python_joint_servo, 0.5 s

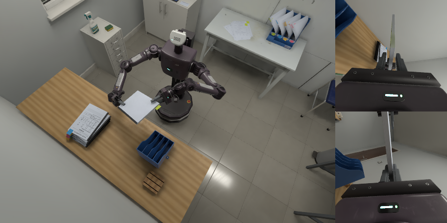R joints 71 40 -82 58 47 56 -151, 687 -150 1098, 23 85 47, -7 -47 88, 9. L joints 104 53 -69 107 -47 -9 -5, 615 70 1208, 77 -59 -25, -7 -47 88, 27. Torso joints 594. Base. Camera 1116 398 2256, -41 -18 -89, -46 89 3
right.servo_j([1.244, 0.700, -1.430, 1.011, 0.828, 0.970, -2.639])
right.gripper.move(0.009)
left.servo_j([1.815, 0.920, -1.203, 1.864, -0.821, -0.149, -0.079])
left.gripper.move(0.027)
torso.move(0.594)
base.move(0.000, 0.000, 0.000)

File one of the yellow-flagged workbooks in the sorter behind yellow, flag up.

right.servo_j([1.235, 0.696, -1.418, 1.013, 0.836, 0.966, -2.633])
right.gripper.move(0.000)
left.servo_j([1.804, 0.884, -1.216, 1.830, -0.802, -0.167, -0.098])
